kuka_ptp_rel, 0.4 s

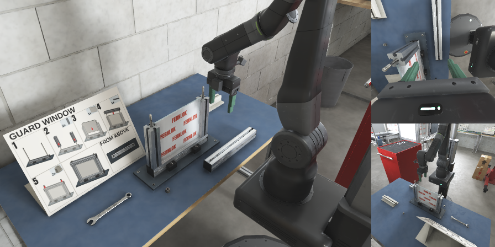R joints 0 15 112 1 53 -89, 381 -61 1012, 0 1 -100, -100 1 0, 75. Torso joints 483. Base. Camera -149 688 1608, 55 -58 -60, -72 -69 1

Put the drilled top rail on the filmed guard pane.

PTP_REL {A1 12.75, A2 12.79, A3 3.73, A4 0.09, A5 -16.52, A6 -12.83}
